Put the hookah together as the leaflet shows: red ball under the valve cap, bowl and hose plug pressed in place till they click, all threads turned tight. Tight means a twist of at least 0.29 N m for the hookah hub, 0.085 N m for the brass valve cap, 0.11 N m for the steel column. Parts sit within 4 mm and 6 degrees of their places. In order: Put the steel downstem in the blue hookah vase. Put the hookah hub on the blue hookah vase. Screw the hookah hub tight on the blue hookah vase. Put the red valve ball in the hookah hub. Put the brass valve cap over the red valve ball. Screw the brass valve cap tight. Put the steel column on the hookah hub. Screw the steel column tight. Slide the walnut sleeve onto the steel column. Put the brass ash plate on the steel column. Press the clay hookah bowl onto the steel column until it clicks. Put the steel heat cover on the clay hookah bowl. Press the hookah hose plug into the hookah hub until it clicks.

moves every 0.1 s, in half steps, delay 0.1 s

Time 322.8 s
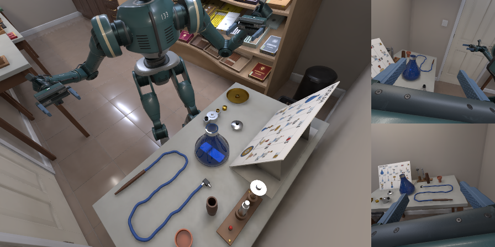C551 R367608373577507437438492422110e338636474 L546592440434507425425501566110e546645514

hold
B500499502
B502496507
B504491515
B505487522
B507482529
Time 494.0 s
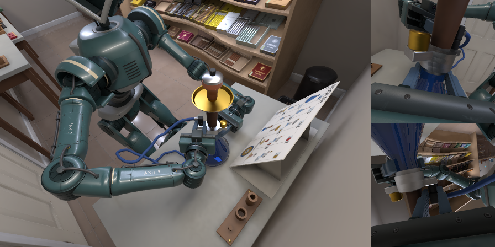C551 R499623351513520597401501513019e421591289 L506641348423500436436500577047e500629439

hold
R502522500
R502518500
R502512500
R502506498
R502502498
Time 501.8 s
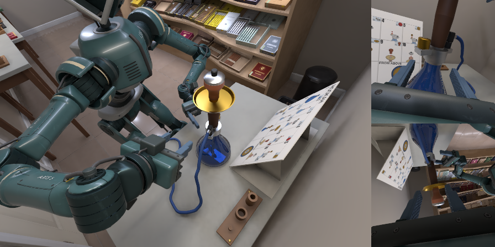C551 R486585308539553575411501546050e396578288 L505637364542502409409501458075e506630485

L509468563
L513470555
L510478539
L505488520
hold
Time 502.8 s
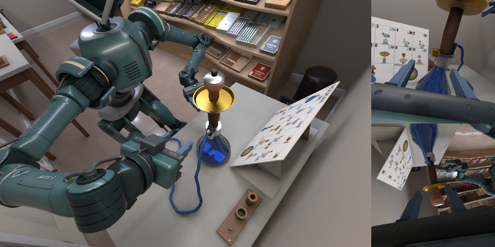C551 R486585308539554575411501546050e396578288 L507630376542502409409501458075e506624498

hold
hold
hold
hold
hold
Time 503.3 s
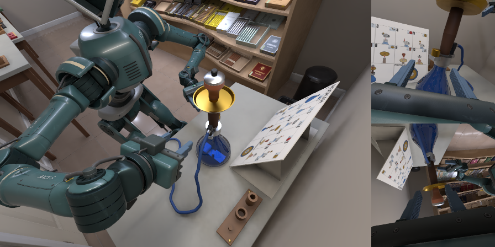C551 R486585308539554575411501546050e396577288 L507630376542502409409501458075e506624498

done
